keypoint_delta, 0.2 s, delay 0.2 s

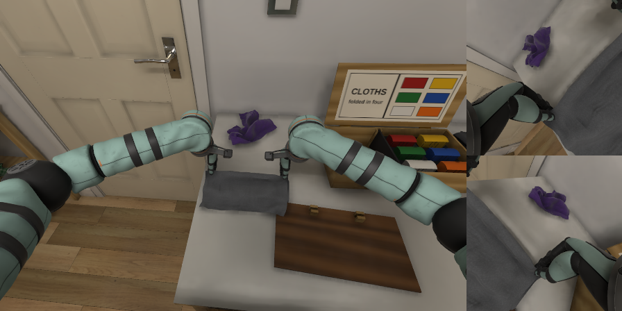R 142 506 394, -1 97 -25, 5 25 97, 0, tips 12 34 104, 18 41 105, 5 42 105. L -72 506 415, -4 97 -24, -13 -25 -96, 0, tips 13 -34 106, 18 -44 106, 5 -43 106. Base. Head 5 38. Camera 563, -1 73 68, 100 1 0

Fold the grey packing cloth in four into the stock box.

R503527541499491479499495477t504527486i498482490m499490494 L504527540498491479497494478t503468484i497520490m499511494 B500500500
